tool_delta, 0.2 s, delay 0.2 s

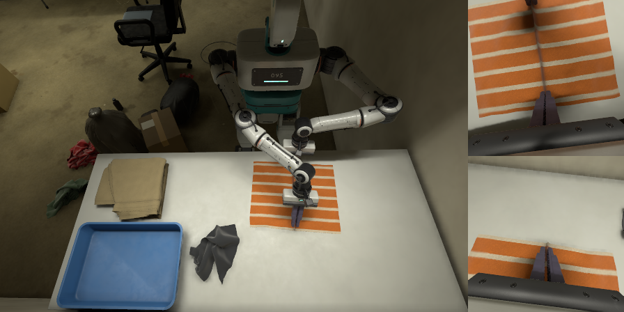R 201 1031 237, -4 88 -48, -100 0 9, 6. L 223 1033 494, -1 98 -20, -100 1 9, 2. Base. Camera 1869, -5 88 48, 100 5 0

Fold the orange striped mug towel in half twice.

R498500501500499500495 L500499499500499500499 B500500500
